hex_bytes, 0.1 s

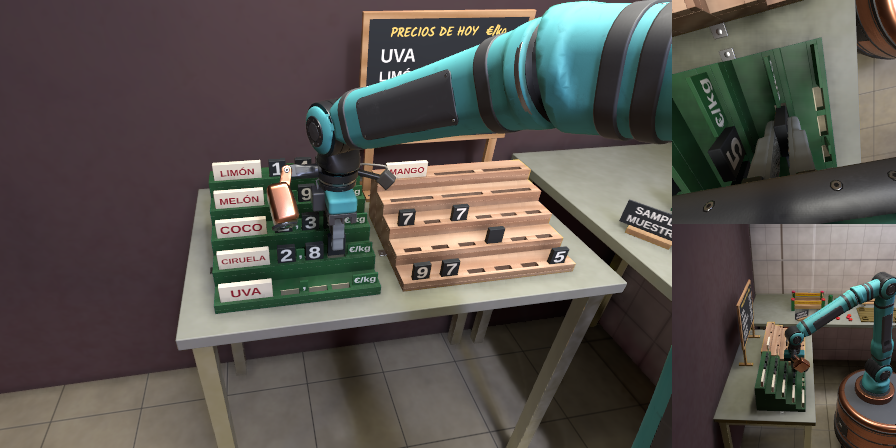R 9 481 645, 0 100 -1, 18 -1 -98, 10. Camera 526, 1 57 82, 100 -2 0

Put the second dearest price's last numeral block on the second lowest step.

8087FF812800800800FFF
